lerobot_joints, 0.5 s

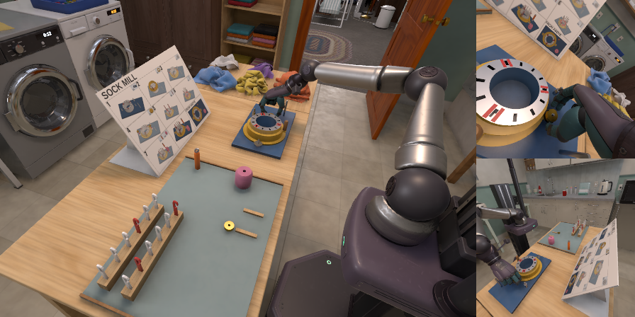R joints 86 70 72 77 -49 44 -30, 524 -393 44, 0 0 -100, 100 10 0, 34, tips 15 22 124, 23 71 125, 7 71 125, -10 40 66, -21 39 59. Torso joints 532. Base. Camera 286 516 624, 28 -69 -67, -90 -43 7
{"j1.pos": 86.3, "j2.pos": 70.4, "j3.pos": 71.9, "j4.pos": 77.0, "j5.pos": -48.7, "j6.pos": 44.0, "j7.pos": -29.6, "grip.pos": 35, "thumb_x.pos": 14.9, "thumb_y.pos": 22.4, "thumb_z.pos": 124.2, "index_x.pos": 23.5, "index_y.pos": 71.1, "index_z.pos": 124.9, "middle_x.pos": 6.6, "middle_y.pos": 71.0, "middle_z.pos": 124.9, "ring_x.pos": -9.8, "ring_y.pos": 40.1, "ring_z.pos": 65.8, "little_x.pos": -21.1, "little_y.pos": 39.0, "little_z.pos": 59.2, "t1.pos": 532.4, "forward.pos": 0.0, "left.pos": 0.0, "turn_left.pos": 0.0}

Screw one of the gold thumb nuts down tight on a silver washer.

{"j1.pos": 84.0, "j2.pos": 77.2, "j3.pos": 78.1, "j4.pos": 67.3, "j5.pos": -44.5, "j6.pos": 58.7, "j7.pos": -52.4, "grip.pos": 35, "thumb_x.pos": 15.2, "thumb_y.pos": 23.0, "thumb_z.pos": 123.9, "index_x.pos": 23.5, "index_y.pos": 71.0, "index_z.pos": 124.9, "middle_x.pos": 6.6, "middle_y.pos": 71.1, "middle_z.pos": 124.8, "ring_x.pos": -9.9, "ring_y.pos": 40.4, "ring_z.pos": 65.3, "little_x.pos": -20.8, "little_y.pos": 38.9, "little_z.pos": 59.2, "t1.pos": 532.4, "forward.pos": 0.1, "left.pos": -0.1, "turn_left.pos": 0.0}
